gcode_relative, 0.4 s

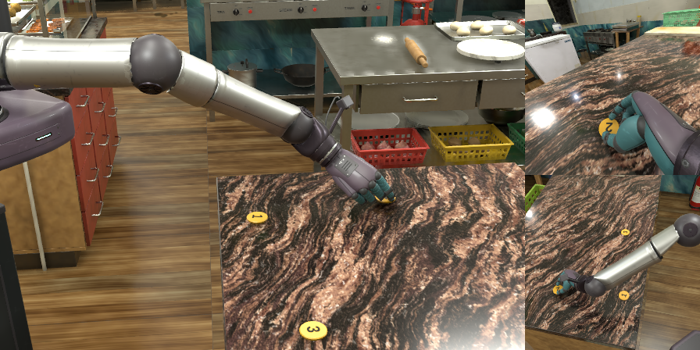R 597 590 28, 25 62 -74, 92 -38 0, 14, tips 15 26 124, 16 66 125, 6 44 65, -10 42 58, -22 41 53. Camera 1214 -522 688, -58 68 -44, 76 65 -1

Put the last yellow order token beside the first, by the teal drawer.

G91 G1 X-7.7 Y-23.4 Z2.6 A-0.1 B0.1 C-2.5 S0.0
M100 (ring) 0.1 0.8 -1.2
